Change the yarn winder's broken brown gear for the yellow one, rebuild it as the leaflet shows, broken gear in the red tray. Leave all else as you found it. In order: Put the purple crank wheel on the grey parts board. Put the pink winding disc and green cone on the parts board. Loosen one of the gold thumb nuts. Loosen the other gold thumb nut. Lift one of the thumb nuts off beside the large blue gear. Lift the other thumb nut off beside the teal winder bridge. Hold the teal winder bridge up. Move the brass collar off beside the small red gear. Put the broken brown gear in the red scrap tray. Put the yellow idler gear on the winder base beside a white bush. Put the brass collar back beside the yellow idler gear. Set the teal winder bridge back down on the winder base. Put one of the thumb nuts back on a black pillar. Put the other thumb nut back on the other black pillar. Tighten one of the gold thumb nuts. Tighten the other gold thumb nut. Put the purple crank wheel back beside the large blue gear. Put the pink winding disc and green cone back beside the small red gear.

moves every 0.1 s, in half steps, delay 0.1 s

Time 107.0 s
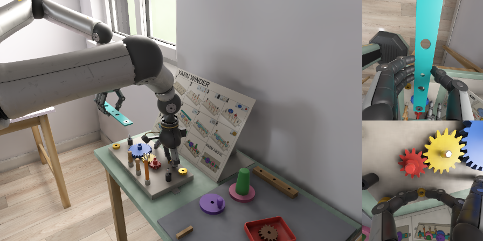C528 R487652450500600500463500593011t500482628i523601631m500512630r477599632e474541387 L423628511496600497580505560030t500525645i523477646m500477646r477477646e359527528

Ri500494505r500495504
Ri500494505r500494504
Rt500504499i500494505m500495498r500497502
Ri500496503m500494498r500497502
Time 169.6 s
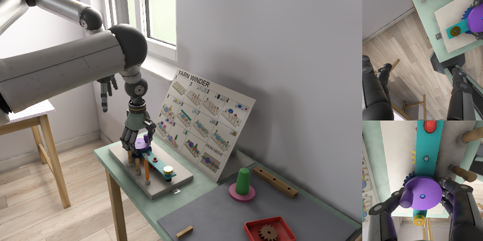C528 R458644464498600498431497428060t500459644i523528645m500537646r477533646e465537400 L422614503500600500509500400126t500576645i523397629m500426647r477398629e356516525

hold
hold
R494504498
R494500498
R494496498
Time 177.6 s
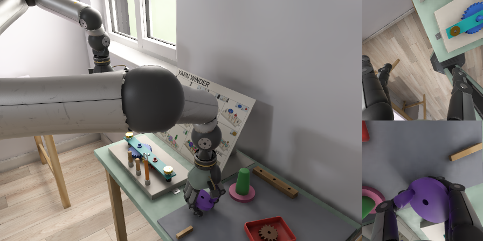C528 R512651398500600500404500471030t500474643i523517646m500523646r477512645e484542340 L422613503500600500509500400126t500576645i523397629m500426647r477398629e356516525

Rt500499500i500501500m500501500r500502500
Rt500498500i500503500m500503500r500503500
Rt500493500i500509500m500508500r500510501
Rt500487501i500516500m500512501r500519502
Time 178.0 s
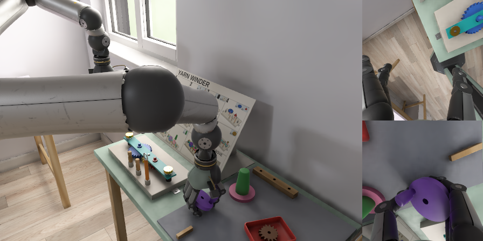C528 R512651398500600500404500471035t500472644i523520646m500525646r477515645e484542340 L422613503500600500509500400126t500576645i523397629m500426647r477398629e356516525

Rt500486501i500517500m500512501r500521502
Rt500486501i500515500m500512501r500519501
Rt500488500i500512500m500511500r500515500
Rt500488500i500511500m500512500r500513500
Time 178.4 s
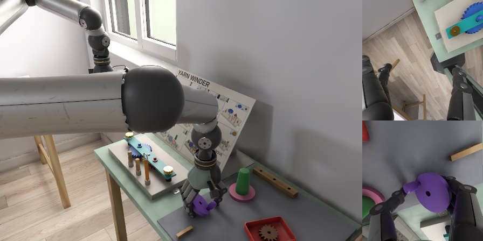C528 R512651398500600500404500471064t500458645i523538647m500539647r477537647e484542340 L422613503500600500509500400126t500576645i523397629m500426647r477398629e356516525

Rt500488500i500511500m500512500r500512500
Rt500488500i500511500m500511500r500511500
Rt500493500
Rt500497500
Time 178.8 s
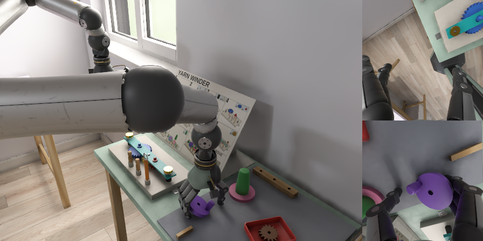C528 R512651398500600500404500471091t500445645i523551647m500553647r477551647e484542340 L422613503500600500509500400126t500576645i523397629m500426647r477398629e356516525

Rt500501500
hold
hold
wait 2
R491498496
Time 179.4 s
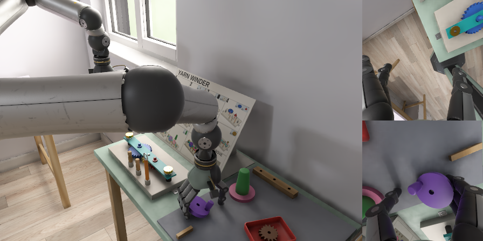C528 R512651398500600500404500471093t500445645i523554647m500555647r477554647e484542340 L422613503500600500509500400126t500576645i523397629m500426647r477398629e356516525

R483498493
R481498493
R481498493
R481498494
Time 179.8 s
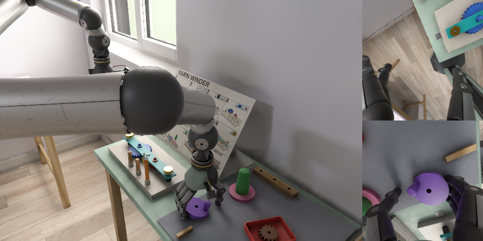C528 R510651397500600500404500471093t500445645i523554647m500556647r477554647e484542338 L422613503500600500509500400126t500576645i523397629m500426647r477398629e356516525

R481498493
R487498495m500499500
hold
hold
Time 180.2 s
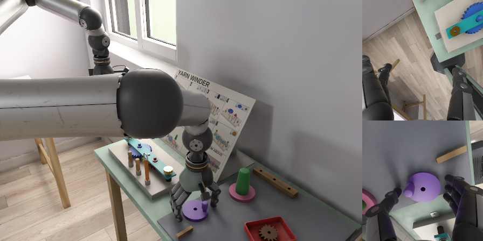C528 R506651395500600500404500471093t500445645i523554647m500555647r477554647e484542335 L422613503500600500509500400126t500576645i523397629m500426647r477398629e356516525

Rm500499500
hold
R499502497
R497506497
hold
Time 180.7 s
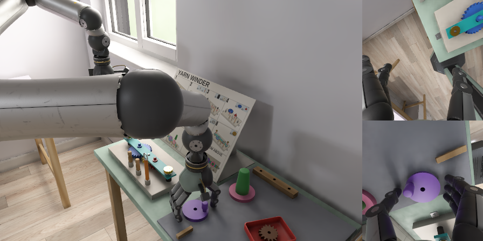C528 R506651395500600500404500471092t500445645i523554647m500555647r477554647e484542336 L422613503500600500509500400126t500576645i523397629m500426647r477398629e356516525

hold
Rt500503500i500497500m500497500r500497500
Rt500507500i500493500m500494500r500494500
Rt500510500i500490500m500490500r500490500
Rt500510500i500488500m500488500r500488500
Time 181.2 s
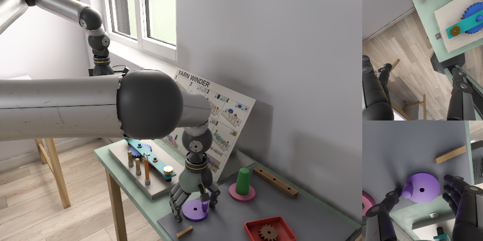C528 R506651395500600499404500471086t500448645i523551647m500552647r477551647e484542336 L422613503500600500509500400126t500576645i523397629m500426647r477398629e356516525

Rt500508500i500488500m500488500r500488500
Rt500506500i500488500m500488500r500488500
Rt500506500i500488500m500488500r500488500
Rt500494500i500488500m500493500r500488500
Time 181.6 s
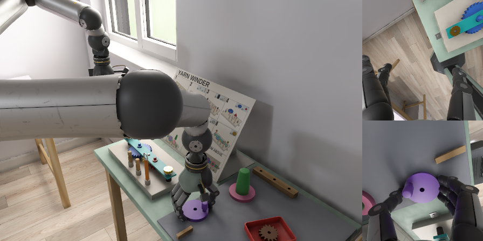C528 R506651395500600499404499471068t500455645i523539647m500541647r477539647e484542336 L422613503500600500509500400126t500576645i523397629m500426647r477398629e356516525

Ri500488500m500501500r500488500
Rt500501500i500501500m500499500r500500499
Rt500515499i500500499m500496499r500499499
Rt500526497i500496499m500490499r500495499
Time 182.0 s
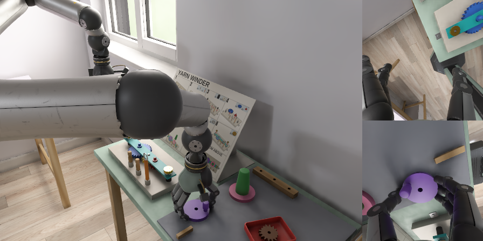C528 R506651395500600499404500471070t500451645i523532647m500539647r477534647e484542336 L422613503500600500509500400126t500576645i523397629m500426647r477398629e356516525

Rt500529495i500490498m500486498r500489498
Ri500488498m500484498r500487498
Rt500526495i500486498m500482498r500485498
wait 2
R501490498
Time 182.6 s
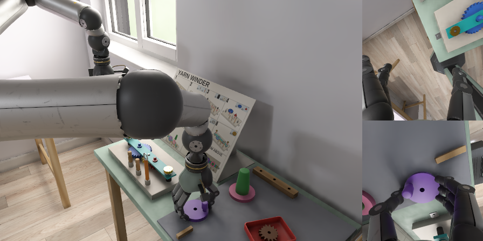C528 R506651395500600499404499471065t500457645i523533646m500540647r477535646e484542336 L422613503500600500509500400126t500576645i523397629m500426647r477398629e356516525

R501476498
R498456499
R496442500
R495424507
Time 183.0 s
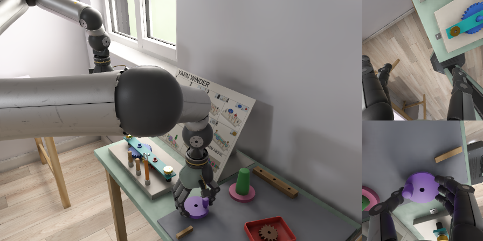C528 R506647395500600500404500471064t500457645i523533647m500540647r477534647e484539334 L422613503500600500509500400126t500576645i523397629m500426647r477398629e356516525

R495418517e494456510
R491438550
R482470583499498502500
R477490601499496502500
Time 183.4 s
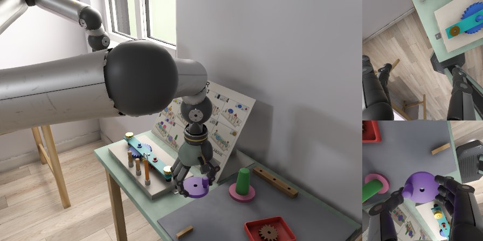C528 R505631401500600500404500471064t500457645i523533647m500540647r477534647e483531336 L422613503500600501509501400126t500576645i523397629m500426647r477398629e356516525

R477496601
R476498598500498500500
R473500595500496500500
R462498590501494498500e482502590
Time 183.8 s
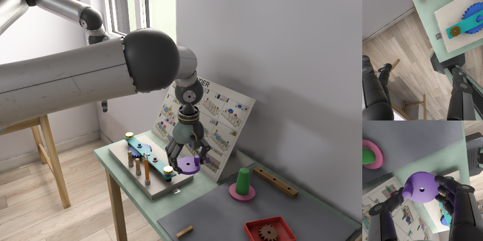C528 R501630423499600499405499469064t500457645i523533647m500540647r477534647e482532357 L422613503500600500509500400126t500576645i523397629m500426647r477398629e356516525

R446498586502490501500e478500582
R432498574502486501500
R421500563500482500500
R415500557500480500500
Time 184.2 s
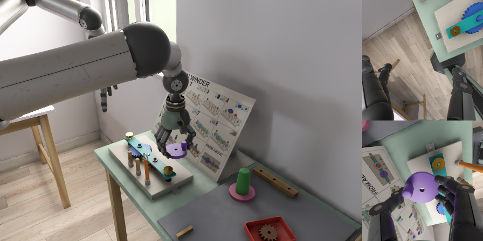C528 R490630443499600499407499462064t500457645i523533647m500540647r477534647e478532374 L422613503500600500509500400126t500576645i523397629m500426647r477398629e356516525

R415498557502480501500
R413498556502480501500
R416498555499482502500
R423504547499484502500
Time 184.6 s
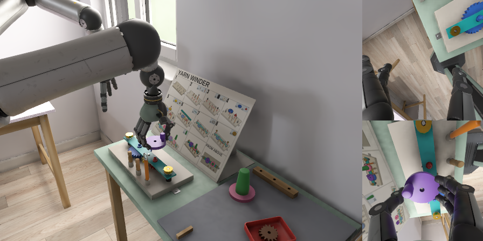C528 R471630456499600499414499448064t500457645i523533647m500540647r477534647e472533387 L422613503500600500509500400126t500576645i523397629m500426647r477398629e356516525

R437512540499486502500
R463522522502492501500
R487528506
R499518497
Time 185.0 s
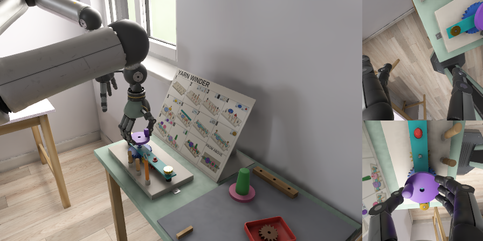C528 R458633465498600498420498440064t500457645i523533647m500540647r477534647e466535397 L422613503500600500509500400126t500576645i523397629m500426647r477398629e356516525

R500506496500500500500
R499498497
hold
R499498497
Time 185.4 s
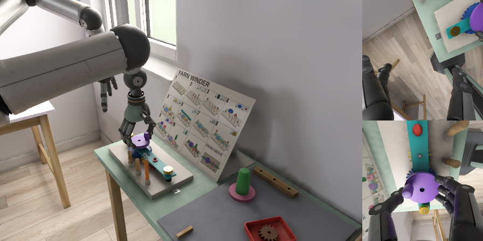C528 R458636465498600498420498440064t500457645i523533647m500540647r477534647e466537397 L422613503500600500509500400126t500576645i523397629m500426647r477398629e356516525

R499502497
R499506497
R499508497
R500508496
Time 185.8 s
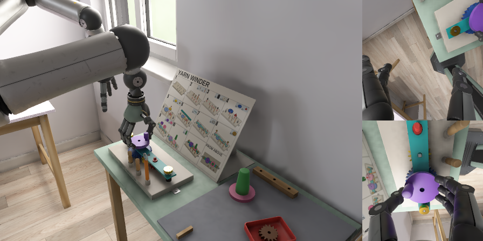C528 R458637465498600499420498440064t500457645i523533647m500540647r477534647e466538398 L422613503500600500509500400126t500576645i523397629m500426647r477398629e356516525

R499508497e496500505
R499506497
R499504497
R499506497
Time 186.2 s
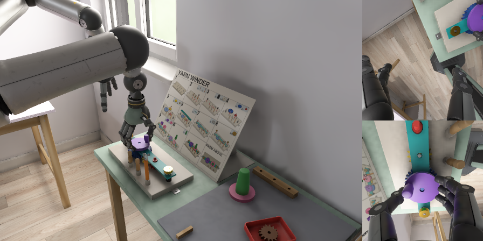C528 R458639465498600498420498440064t500457645i523533647m500540647r477534647e466538398 L422613503500600500509500400126t500576645i523397629m500426647r477398629e356516525

R499506497
R499498497
hold
hold
